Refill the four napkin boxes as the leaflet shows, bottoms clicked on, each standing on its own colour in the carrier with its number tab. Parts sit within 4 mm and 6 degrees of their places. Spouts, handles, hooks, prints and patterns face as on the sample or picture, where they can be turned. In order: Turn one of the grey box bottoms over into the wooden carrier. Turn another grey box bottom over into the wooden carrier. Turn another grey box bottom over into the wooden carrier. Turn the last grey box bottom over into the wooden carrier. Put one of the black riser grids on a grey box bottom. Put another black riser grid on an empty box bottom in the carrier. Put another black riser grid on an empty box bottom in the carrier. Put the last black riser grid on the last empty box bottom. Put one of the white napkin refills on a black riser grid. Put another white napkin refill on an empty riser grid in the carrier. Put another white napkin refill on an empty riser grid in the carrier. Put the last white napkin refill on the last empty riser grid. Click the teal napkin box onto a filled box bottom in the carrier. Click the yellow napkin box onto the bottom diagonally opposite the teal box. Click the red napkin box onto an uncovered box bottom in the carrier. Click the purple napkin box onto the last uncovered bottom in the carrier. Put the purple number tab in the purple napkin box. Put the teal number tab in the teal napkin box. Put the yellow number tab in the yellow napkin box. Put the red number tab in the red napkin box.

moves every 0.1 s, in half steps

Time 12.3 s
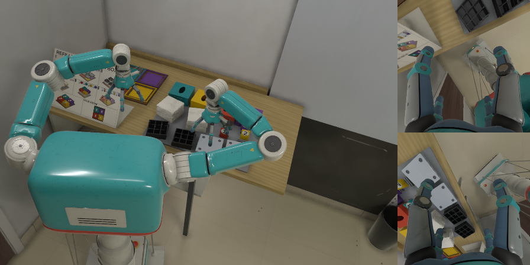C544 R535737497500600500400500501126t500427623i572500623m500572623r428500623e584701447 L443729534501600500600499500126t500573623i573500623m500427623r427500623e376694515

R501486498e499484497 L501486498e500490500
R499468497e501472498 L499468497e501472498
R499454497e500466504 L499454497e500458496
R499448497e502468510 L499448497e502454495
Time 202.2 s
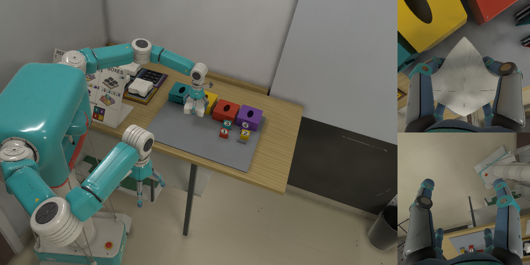C544 R474721414500600500491500600126t500427624i573500623m500573623r428500623e432686358 L522773582501600500599500484084t500550623i546500623m500453623r452500623e453709596

L442492578499504502500
L437496580500504500500
L436496582500504500500
L438496583499504502500
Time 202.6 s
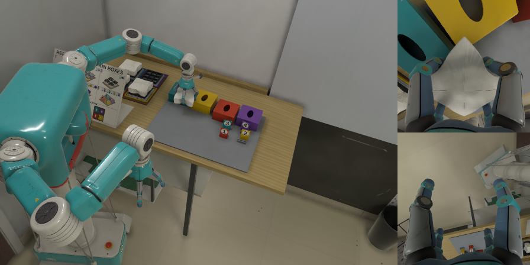C544 R474721414500600500491500600126t500427624i573500623m500573623r428500623e432686358 L508772600500600500598500480084t500550623i546500623m500453623r453500623e440706612

L438498581499504502500
L438498581498504499500
L438498583500504500500
L438496583500506500500
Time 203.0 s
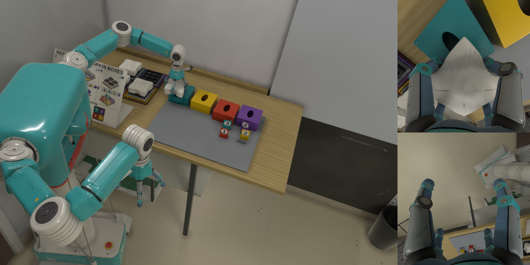C544 R474721414500600500491500600126t500427624i573500623m500573623r428500623e432686358 L495772618500600500597500477084t500550623i546500623m500453623r453500623e426702622

L438496583
L438496583500504500500
L438498581499504502500
L436498582499504502500
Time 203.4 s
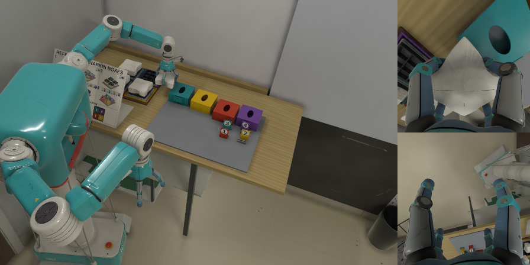C544 R474721414500600500491500600126t500427624i573500623m500573623r428500623e432686358 L481772636500600499596500474084t500550623i546500623m500453623r453500623e414698627

L438498583500504500500
L438496581500504500500
L438496581500504500500
L438498581500504500500
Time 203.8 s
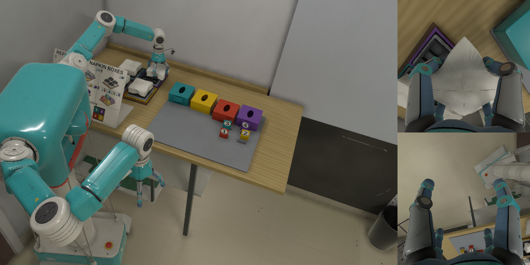C544 R474721414500600500491500600126t500427624i573500623m500573623r428500623e432686358 L468772655500600499596500470084t500550623i546500623m500453623r453500623e405695629

L442498578500504500500
L452496563500504500500
L466498545
L480498524502502501500
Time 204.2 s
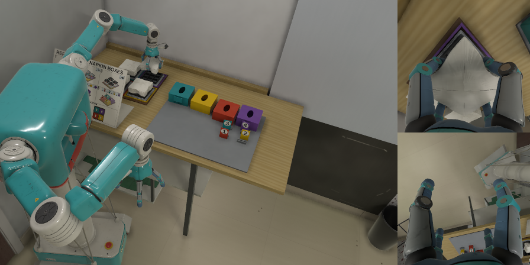C544 R474721414500600500491500600126t500427624i573500623m500573623r428500623e432686358 L458772667500600500595500468084t500550623i546500623m500453623r453500623e402694630

L490498509
hold
L500496500
L500496500
L500504500
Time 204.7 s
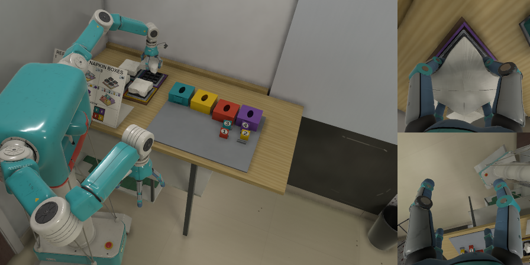C544 R474721414500600500491500600126t500427624i573500623m500573623r428500623e432686358 L458772668499600500595501468083t500550623i546500623m500453623r453500623e402694630

L500516500499500497500
L500532500
L499550502501498498500
L499556502e518522498
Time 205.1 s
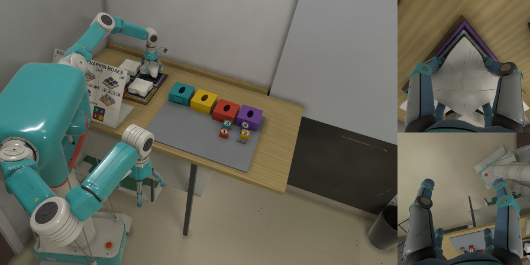C544 R474721414500600500491500600126t500427624i573500623m500573623r428500623e432686358 L458781668501600500595499469083t500550623i546500623m500453623r453500623e403698630

L500550500
L500532500
L496520499
L498508499
